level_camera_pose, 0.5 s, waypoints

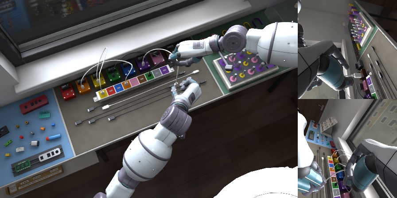R 112 1030 559, -35 94 3, -93 -35 8, 0, tips 24 49 134, 28 65 136, 9 56 79. L 123 1093 488, -32 67 66, -85 11 -52, 14, tips 21 -34 153, 23 -82 155, 8 -55 93. Base. Camera 1299, 0 93 37, 100 0 0
R528757390465594503407465508000t500500500i500500500m500500500 L531773372468567566415511448014t500500500i500500500m500500500 B500500500

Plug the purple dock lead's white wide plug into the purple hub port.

Rt501512493i502490494 L531775373465568565417510446014
